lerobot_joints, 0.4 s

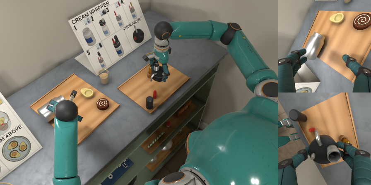R joints 102 56 -60 97 -85 101 -101, 505 -139 115, 1 1 -100, 96 -26 0, 65, tips 0 -45 145, 12 38 146, -12 37 146. L joints 60 60 -11 105 -122 88 -117, 611 297 114, 59 -13 -79, -74 -49 -47, 94, tips 0 56 146, 12 -55 147, -12 -55 147. Torso joints 433. Base. Camera -25 463 963, 47 -42 -78, -67 -74 -1
{"right_j1.pos": 102.1, "right_j2.pos": 56.3, "right_j3.pos": -60.3, "right_j4.pos": 97.0, "right_j5.pos": -84.8, "right_j6.pos": 100.9, "right_j7.pos": -100.6, "right_grip.pos": 51, "right_thumb_x.pos": 0.0, "right_thumb_y.pos": -44.7, "right_thumb_z.pos": 145.5, "right_index_x.pos": 11.5, "right_index_y.pos": 37.7, "right_index_z.pos": 146.3, "right_middle_x.pos": -11.5, "right_middle_y.pos": 36.8, "right_middle_z.pos": 146.3, "left_j1.pos": 59.6, "left_j2.pos": 60.2, "left_j3.pos": -11.2, "left_j4.pos": 105.3, "left_j5.pos": -121.9, "left_j6.pos": 88.3, "left_j7.pos": -116.8, "left_grip.pos": 75, "left_thumb_x.pos": 0.0, "left_thumb_y.pos": 56.3, "left_thumb_z.pos": 145.5, "left_index_x.pos": 11.5, "left_index_y.pos": -55.4, "left_index_z.pos": 146.8, "left_middle_x.pos": -11.5, "left_middle_y.pos": -55.0, "left_middle_z.pos": 146.8, "t1.pos": 432.6, "forward.pos": 0.0, "left.pos": 0.0, "turn_left.pos": 0.0}

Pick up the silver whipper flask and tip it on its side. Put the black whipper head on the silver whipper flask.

{"right_j1.pos": 102.2, "right_j2.pos": 56.4, "right_j3.pos": -60.2, "right_j4.pos": 97.2, "right_j5.pos": -84.7, "right_j6.pos": 101.0, "right_j7.pos": -100.5, "right_grip.pos": 40, "right_thumb_x.pos": 0.0, "right_thumb_y.pos": -31.9, "right_thumb_z.pos": 144.6, "right_index_x.pos": 11.5, "right_index_y.pos": 26.6, "right_index_z.pos": 144.7, "right_middle_x.pos": -11.5, "right_middle_y.pos": 26.8, "right_middle_z.pos": 144.7, "left_j1.pos": 88.7, "left_j2.pos": 51.8, "left_j3.pos": -35.0, "left_j4.pos": 73.7, "left_j5.pos": -124.5, "left_j6.pos": 101.9, "left_j7.pos": -140.6, "left_grip.pos": 75, "left_thumb_x.pos": 0.0, "left_thumb_y.pos": 56.6, "left_thumb_z.pos": 145.5, "left_index_x.pos": 11.5, "left_index_y.pos": -54.7, "left_index_z.pos": 146.5, "left_middle_x.pos": -11.5, "left_middle_y.pos": -54.5, "left_middle_z.pos": 146.6, "t1.pos": 432.1, "forward.pos": -0.1, "left.pos": -0.1, "turn_left.pos": 0.0}
